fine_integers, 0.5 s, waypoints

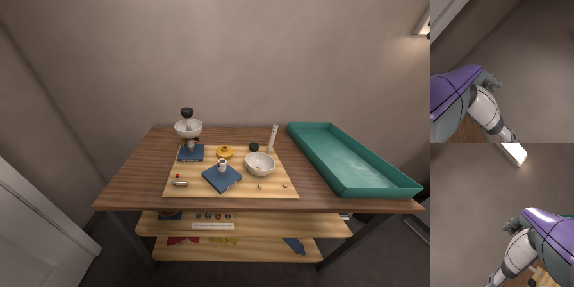R 443 -278 508, 76 63 -12, 63 -77 -6, 96, tips 15 -12 123, 21 106 124, 4 106 125, -13 107 122. L 454 210 561, 91 -39 -10, -39 -92 1, 96, tips 15 12 123, 21 -106 124, 4 -106 125, -13 -107 122. Base. Head 2 35. Camera 189 5 465, 82 3 -57, 3 -100 0
44288,-27816,50826,-19424,-6392,-16880,9600,1495,-1204,12306,2112,10564,12424,395,10632,12533,-1254,10667,12163,45382,21011,56117,21087,-4257,18979,9600,1504,1196,12309,2112,-10563,12425,397,-10617,12531,-1256,-10691,12154,0,0,0,349,6119

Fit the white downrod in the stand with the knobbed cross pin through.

44673,-28019,50671,-19434,-6362,-16830,9600,1492,-1200,12307,2112,10562,12425,393,10631,12533,-1256,10666,12164,45783,20792,56039,21146,-4262,18935,9600,1502,1195,12310,2112,-10563,12425,397,-10617,12530,-1257,-10692,12153,5888,-2563,1896,348,6126
